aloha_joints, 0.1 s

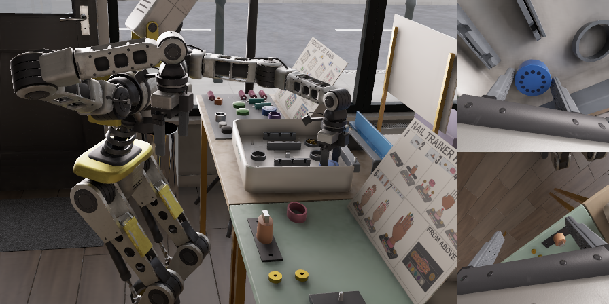R joints 11 117 14 116 -54 100 -150, 295 -360 266, 0 0 -100, 0 100 0, 110. L joints 88 12 -89 48 88 -89 18, 592 115 49, 1 0 -100, 30 96 0, 64. Torso joints 341. Base. Camera 765 -1352 740, -29 86 -42, 94 34 4
[1.535, 0.216, -1.560, 0.836, 1.540, -1.545, 0.320, 0.59, 0.196, 2.040, 0.248, 2.024, -0.950, 1.740, -2.621, 1.00, 0.341, 0.000, 0.000, 0.000]

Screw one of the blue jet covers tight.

[1.523, 0.213, -1.535, 0.833, 1.514, -1.555, 0.782, 0.67, 0.195, 2.038, 0.246, 2.026, -0.951, 1.739, -2.621, 1.00, 0.341, 0.000, 0.000, 0.000]
